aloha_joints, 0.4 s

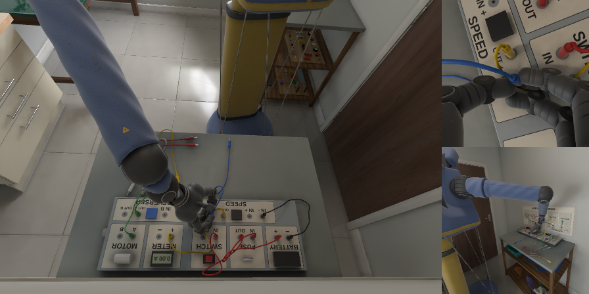R joints 74 58 -103 83 -46 16 153, 779 -421 53, 9 45 -89, 81 -55 -20, 0, tips 0 -11 159, 15 12 162, -15 -1 158. Torso joints 871. Base. Camera 961 -482 793, -49 17 -86, 21 97 8
[1.295, 1.021, -1.798, 1.457, -0.809, 0.287, 2.668, 0.00, 0.000, -0.011, 0.159, 0.015, 0.012, 0.162, -0.015, -0.001, 0.158, 0.871, 0.000, 0.000, 0.000]

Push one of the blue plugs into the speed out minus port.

[1.345, 0.968, -1.869, 1.462, -0.870, 0.172, 2.670, 0.00, 0.000, 0.008, 0.146, 0.015, -0.007, 0.151, -0.015, -0.009, 0.152, 0.869, 0.000, 0.000, 0.000]
